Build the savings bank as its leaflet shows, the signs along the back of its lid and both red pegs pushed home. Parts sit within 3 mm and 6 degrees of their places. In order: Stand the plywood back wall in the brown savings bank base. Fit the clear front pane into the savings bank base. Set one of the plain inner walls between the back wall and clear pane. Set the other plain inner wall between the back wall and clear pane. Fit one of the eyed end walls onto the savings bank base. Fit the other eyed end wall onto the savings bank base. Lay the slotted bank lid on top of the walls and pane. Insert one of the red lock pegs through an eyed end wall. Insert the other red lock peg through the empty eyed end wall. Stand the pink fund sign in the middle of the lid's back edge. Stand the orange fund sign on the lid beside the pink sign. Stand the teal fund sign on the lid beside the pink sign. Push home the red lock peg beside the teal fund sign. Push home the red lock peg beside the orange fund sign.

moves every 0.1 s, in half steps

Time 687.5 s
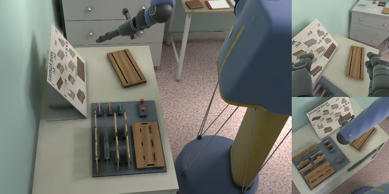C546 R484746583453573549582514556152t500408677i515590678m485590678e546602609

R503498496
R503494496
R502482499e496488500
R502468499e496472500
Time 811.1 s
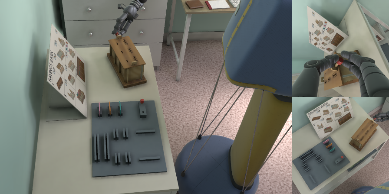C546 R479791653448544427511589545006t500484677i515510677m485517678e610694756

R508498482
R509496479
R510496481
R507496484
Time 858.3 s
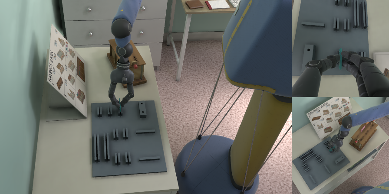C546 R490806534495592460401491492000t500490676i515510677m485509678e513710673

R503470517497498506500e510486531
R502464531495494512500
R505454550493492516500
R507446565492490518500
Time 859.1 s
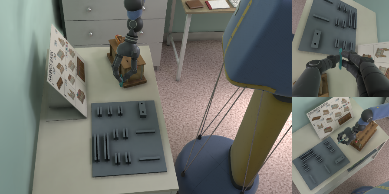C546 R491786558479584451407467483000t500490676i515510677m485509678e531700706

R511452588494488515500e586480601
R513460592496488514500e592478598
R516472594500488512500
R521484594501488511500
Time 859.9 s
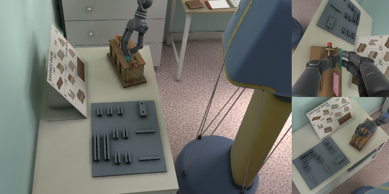C546 R499779595474580446417453470000t500490676i515510677m485509678e566695738

R509510511503500498500e512492509
R505504504e507496505
R503502501502500499500
R502498499
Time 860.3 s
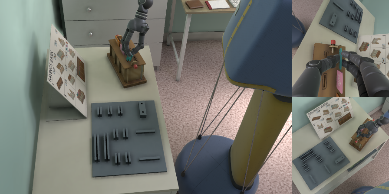C546 R499781597475581447417454469000t500490676i515510677m485509678e567694739

hold
hold
hold
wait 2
R503504498500500504500
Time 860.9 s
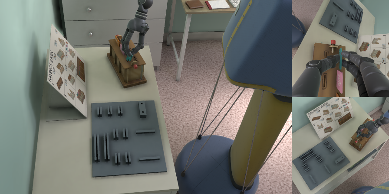C546 R499781597475581448417454469000t500490676i515510677m485509678e567694739

R505508497499500507500
R505508497498500505500
R503504498
R504502500
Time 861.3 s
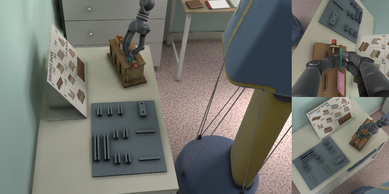C546 R500783597472580447418451469000t500490676i515510677m485509678e568696739

R503500498501500497500
R499498494507500487500
R491496492511500475500
R485496490514500467500
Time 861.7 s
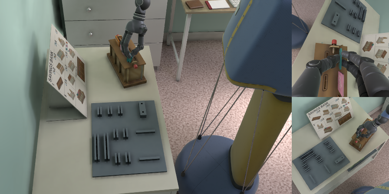C546 R499783596482585451413463467000t500490676i515510677m485509678e562694736

R483496491515500466500
R486498492516500468500t500529483
R489500492514500472500e438478450
R494504494509500483500e461486467
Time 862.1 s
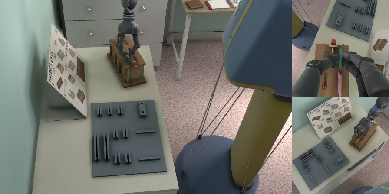C546 R496784595502591459407486465000t500490676i515510677m485509678e547689725

R498506497
R502508499502498499500
R502506499
hold
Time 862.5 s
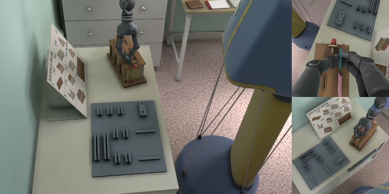C546 R496785595503592460407488464000t500490676i515510677m485509678e545689723

hold
hold
hold
hold
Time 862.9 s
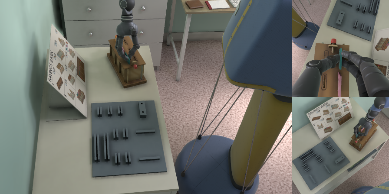C546 R496785595503592460407488464000t500490676i515510677m485509678e544689723

hold
hold
hold
hold
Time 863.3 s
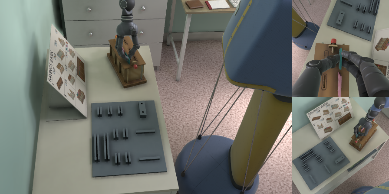C546 R496785595503592460407488464000t500490676i515510677m485509678e545689723

hold
hold
hold
hold
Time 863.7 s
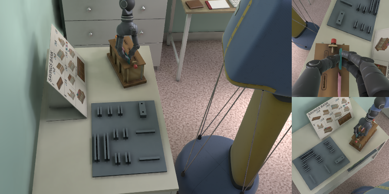C546 R496785595503592460407488464000t500490676i515510677m485509678e545689723

hold
hold
hold
hold
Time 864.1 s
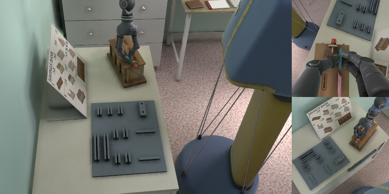C546 R496785595503592460407488464000t500490676i515510677m485509678e545689723

hold
hold
hold
hold
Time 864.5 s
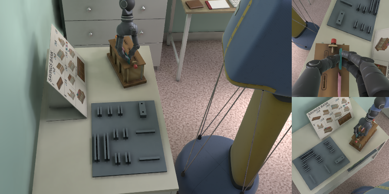C546 R496785595503592460407488464000t500490676i515510677m485509678e545689723

hold
hold
hold
hold
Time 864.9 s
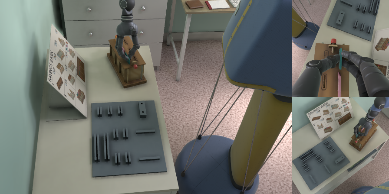C546 R496785595503592460407488464000t500490676i515510677m485509678e545689723

hold
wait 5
Rt500528484i500477488m500475487
hold
Rt500516492i500487494m500486493
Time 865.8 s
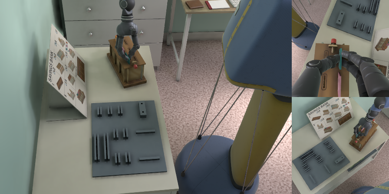C546 R496785595503592460407488464000t500490676i515510677m485509678e545689723

Rt500502500i500499500m500499500
Rt500499500i500501500m500501500
Rt500498500i500502500m500502500
Rt500497499i500503499m500503499
Rt500494500i500506500m500506500
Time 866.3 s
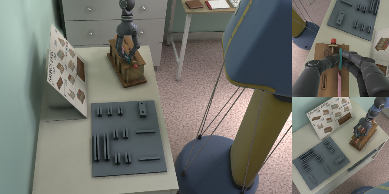C546 R496786595503592460407488464003t500487676i515513678m485512678e545689723

Rt500493500i500506500m500506500
Rt500495500i500503500
Rt500498500i500501500m500502500
hold
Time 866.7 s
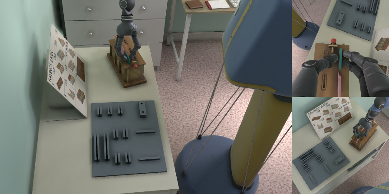C546 R496786595503592460407488464014t500481676i515517677m485517678e544689723

hold
hold
hold
hold
hold
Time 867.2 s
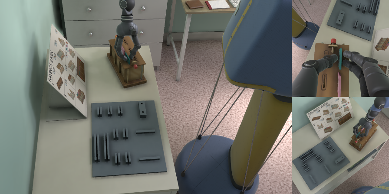C546 R496786595503592460407488464014t500481676i515517678m485518678e544689723

hold
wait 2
Re502486503
Re498470501
Re497462499
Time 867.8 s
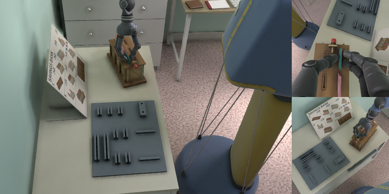C546 R496786595503592460407488464014t500481676i515517678m485518678e544685722

Re494458497
Re494458497
Re495458498
Re495454496
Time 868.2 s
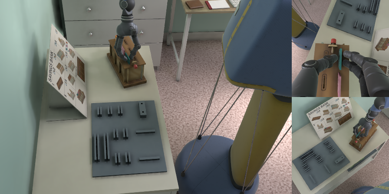C546 R496786595503592460408488464014t500481676i515517678m485518678e542676721

Re495460496
Re495462491
Re494460490
R503494498e496458493
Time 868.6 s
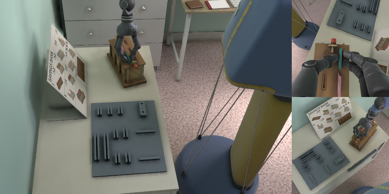C546 R496786595503592460407488464014t500481676i515517678m485518678e540667719

R502476499e503464501
R503464498e508476507
R503458496e510480510
R502458492500498504500e509482504
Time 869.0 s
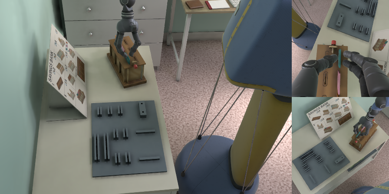C546 R496779595503592460407487464014t500481676i515517678m485518678e541660719

R505462481499496514500e511484508
R510468469497492523500
R515478457495488528500
R519490448494488531500
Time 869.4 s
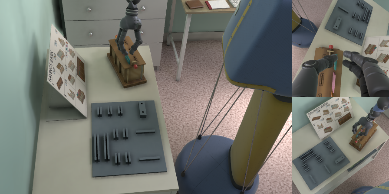C546 R497773590492590458413473459014t500481676i515517678m485518678e543657720

R523500443493490532500
R526512444493492532500e495536498
R526522449495498532500
R527526455497502531500
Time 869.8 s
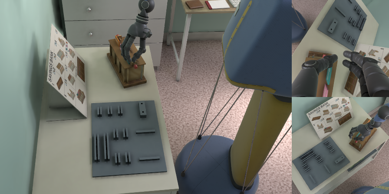C546 R502775578473585454424452456014t500481676i515517678m485518678e540664718

R526528465499508531500
R525528472501510530500
R523526476502512529500
R520526482503514526500
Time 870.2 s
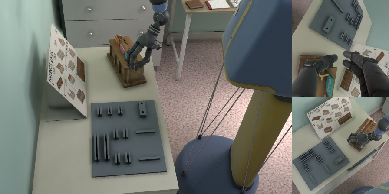C546 R506781572453577457433437461014t500481676i515517678m485518678e534676713

R520524486505514525500e481562474
R519522489508516526500e478568469
R519520489508516526500e483582470
R520520486507514524500e488578475
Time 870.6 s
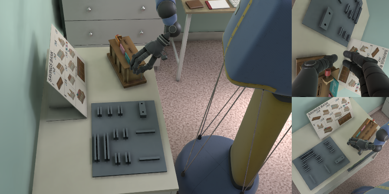C546 R509786570435568466441427465014t500481676i515517678m485518678e529690705

R523516476502508515500e461502446
R521508472500504509500e430420404
R508502486501504506500e424372382
R494498515506506506500e435358376
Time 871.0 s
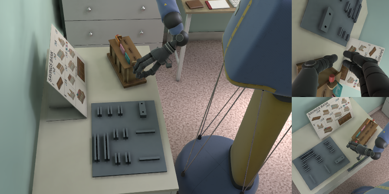C546 R512789567428563470446423466014t500481676i515517678m485518678e515679686

R493498525506506506500e455388399
R499502514504506507500e474448430
R505508509503506505500e484486456
R504504503503504505500e486494459
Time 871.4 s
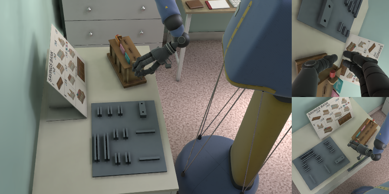C546 R511789570424560475449421466014t500481676i515517678m485518678e508663666

R506508503504508511500e483528466
R512514500508512518500e486578476
R515520506511516524500e494620494
R514520513510518526500e500628496
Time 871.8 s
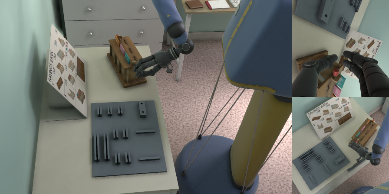C546 R513792572416552484456417466014t500481676i515517678m485518678e505677661

R513518515508514523500e505608502
R509516516508510514500e507574505
R505514513504508507500e510546517
R502506508502504503500e510526522
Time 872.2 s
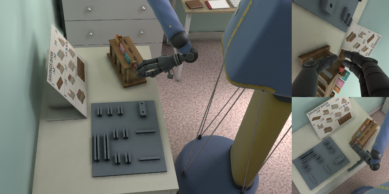C546 R514796576410543493462414465014t500481676i515517678m485518678e506694662

R502504503e508516518
Re504506507
hold
hold
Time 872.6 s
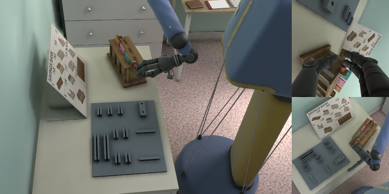C546 R514797576410542494462414465014t500481676i515517678m485518678e507697664

hold
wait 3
R500498500e503500510
R499500503500502500500e507508517
R500500504e508510518
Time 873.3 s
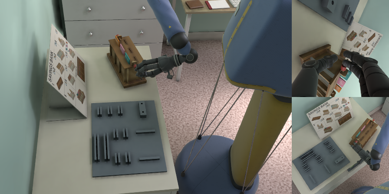C546 R514797577410542495462414465014t500481676i515517678m485518678e508698666

R501498502e508508518
R500496500e508510518
R500494500e509512520
Re510510522
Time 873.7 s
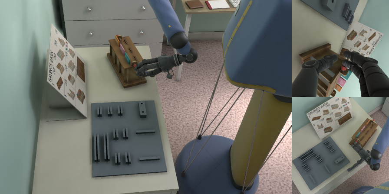C546 R513797578409542495462414465014t500481676i515517678m485518678e510702670

R503496501e510508522
Re510512517
R502496499e510512517
Re508512514
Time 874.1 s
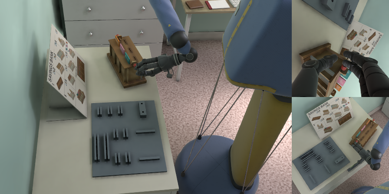C546 R513796578410542495462414465014t500481676i515517678m485518678e513705674

Re509514516
Re512516516
R503498496e510514513
R504500495e508516509
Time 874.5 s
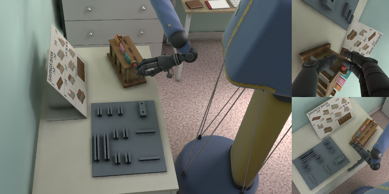C546 R514796578410542495462414465014t500481676i515517678m485518678e516710678

R502498492e509516511
R504496491e506512506
R506498490e501506497
Re498500497
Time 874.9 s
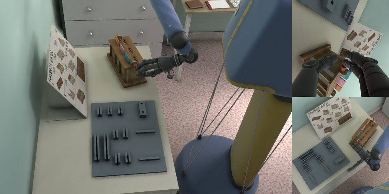C546 R514796577410542495462414465014t500481676i515517678m485518678e517714679

hold
hold
hold
hold
R503498496
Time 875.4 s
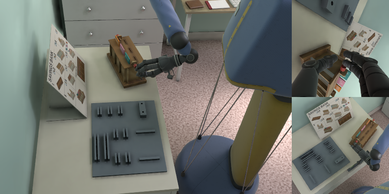C546 R514796577409542495462414465014t500481676i515517678m485518678e517714679

Re487476485
Re475454473
Re472446467
Re475450468
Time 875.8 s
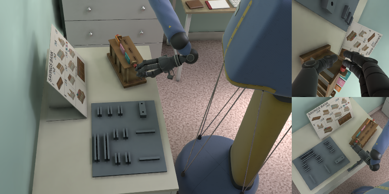C546 R514796576409542495462414465014t500481676i515517678m485518678e513707673

Re475450464
Re479454466
R502484492e494478494
R506468483500500500500e514514529
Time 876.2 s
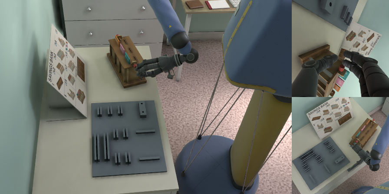C546 R514794575409542495462414465014t500481676i515517678m485518678e509700667

R498454480493496495500e521496557
R484442484484494488500e520450569
R470438492480492484500e526410579
R469444502477490479500
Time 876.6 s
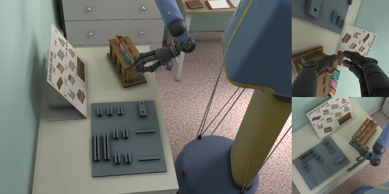C546 R510783573414549486455415474014t500481676i515517678m485518678e514694682

R475460505481490483500
R487474505488492491500
R491482500493494492500
R491486500496498493500e505436504
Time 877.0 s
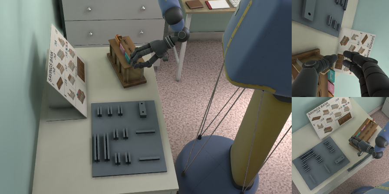C546 R507779574419554477450416478014t500481676i515517678m485518678e516675687

R499498507497500490500e517464527
R501496502497498490500e528482546
R497490502493496492500e537500566
R484472504491494496500e545488569
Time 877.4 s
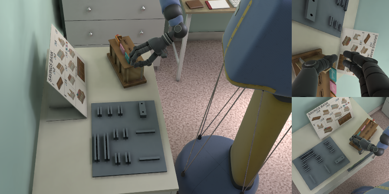C546 R506779576423558474445419481014t500481676i515517678m485518678e522672696

R475462512487494493500
R471462518484492488500e563436575
R475472528484492484500e588464607
R474472540486492483500e598476608
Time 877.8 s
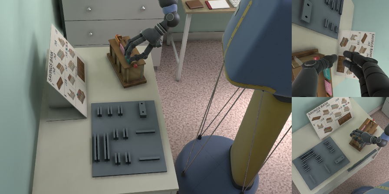C546 R500772581430561463439422487014t500481676i515517678m485518678e533662710

R473470545486490483500e597462595
R471472551485490481500e599456586
R470470556484490479500e605464581
R469474563484490479500e612488584
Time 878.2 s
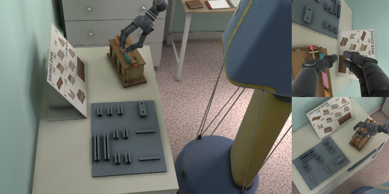C546 R494766593442565451429430491014t500481676i515517678m485518678e554653728

R470474572486492480500e617516586
R469478584488492479500e616538579
R471486592490494478500e611558571
R471490599493496479500e599562557
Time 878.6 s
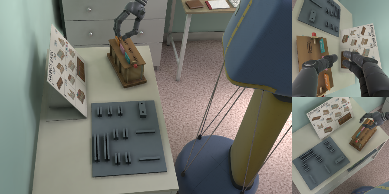C546 R488763612455569443420441493014t500481676i515517678m485518678e578660745

R476500603498496480500e577542539
R478510604503500480500e552514523
R481522600505502481500e532502512
R485534596508506482500e520500507
